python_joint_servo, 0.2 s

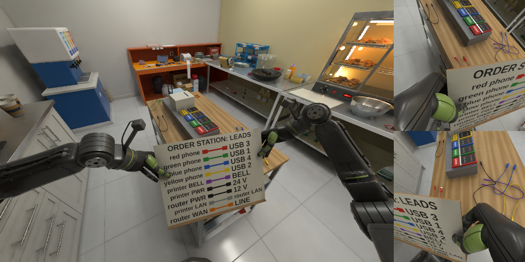R joints 52 42 -26 87 88 -101 37, 472 -215 234, -56 51 -65, 83 26 -50, 0, tips 16 37 123, 21 49 125, 5 50 124, -12 46 122, -27 49 109. L joints 64 68 -61 138 76 -68 108, 361 125 230, -17 -72 -67, -83 -27 49, 0, tips 15 -36 124, 21 -48 125, 3 -48 124, -12 -48 122, -28 -49 109. Torso joints 469. Base. Head 4 39. Camera 108 5 629, 78 5 -63, 7 -100 0
right.servo_j([0.903, 0.736, -0.461, 1.517, 1.531, -1.766, 0.642])
right.gripper.move(0.000)
right.move_thumb(0.016, 0.037, 0.123)
right.move_index(0.021, 0.049, 0.125)
right.move_middle(0.005, 0.050, 0.124)
right.move_ring(-0.012, 0.046, 0.122)
right.move_little(-0.027, 0.049, 0.109)
left.servo_j([1.115, 1.181, -1.069, 2.401, 1.323, -1.192, 1.892])
left.gripper.move(0.000)
left.move_thumb(0.015, -0.036, 0.124)
left.move_index(0.021, -0.048, 0.125)
left.move_middle(0.003, -0.048, 0.124)
left.move_ring(-0.012, -0.048, 0.122)
left.move_little(-0.028, -0.049, 0.109)
torso.move(0.469)
base.move(0.000, 0.000, 0.000)
head.move(0.067, 0.680)

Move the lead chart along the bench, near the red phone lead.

right.servo_j([0.905, 0.734, -0.462, 1.513, 1.531, -1.767, 0.639])
right.move_thumb(0.017, 0.066, 0.110)
right.move_index(0.019, 0.027, 0.112)
right.move_middle(0.005, 0.043, 0.120)
left.servo_j([1.116, 1.180, -1.069, 2.399, 1.325, -1.193, 1.891])
left.move_thumb(0.018, -0.068, 0.108)
left.move_index(0.018, -0.025, 0.112)
left.move_middle(0.005, -0.042, 0.121)
left.move_ring(-0.012, -0.043, 0.119)
base.move(0.004, 0.038, -0.126)
